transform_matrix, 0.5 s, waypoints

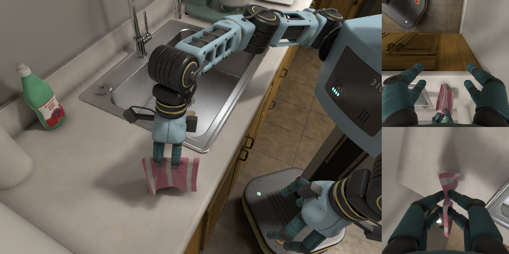R 620 27 300, 17 19 -97, -30 -92 -24, 0, tips 18 -5 132, 19 11 132, -19 8 131, -19 -8 131. L 426 217 296, 24 -24 -94, 71 71 1, 77, tips 18 46 132, 19 -46 131, -19 -47 131, -19 46 131. Camera 652 325 775, -18 -61 -77, -96 29 0
right matrix: 0.938 -0.303 0.169 0.620 -0.332 -0.924 0.191 0.027 0.099 -0.235 -0.967 0.300; gripper: 0.000; thumb: 0.018 -0.005 0.132; index: 0.019 0.011 0.132; middle: -0.019 0.008 0.131; ring: -0.019 -0.008 0.131
left matrix: -0.661 0.709 0.245 0.426 0.668 0.705 -0.238 0.217 -0.341 0.006 -0.940 0.296; gripper: 0.077; thumb: 0.018 0.046 0.132; index: 0.019 -0.046 0.131; middle: -0.019 -0.047 0.131; ring: -0.019 0.046 0.131

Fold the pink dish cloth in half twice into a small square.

right matrix: 0.752 -0.588 0.298 0.644 -0.658 -0.692 0.297 0.064 0.031 -0.420 -0.907 0.297; thumb: 0.019 0.024 0.112; index: 0.019 -0.031 0.100; middle: -0.019 -0.031 0.101; ring: -0.019 0.031 0.101
left matrix: -0.662 0.709 0.244 0.426 0.668 0.705 -0.239 0.217 -0.342 0.005 -0.940 0.296; thumb: 0.018 0.047 0.132; middle: -0.019 -0.047 0.132; ring: -0.019 0.047 0.132
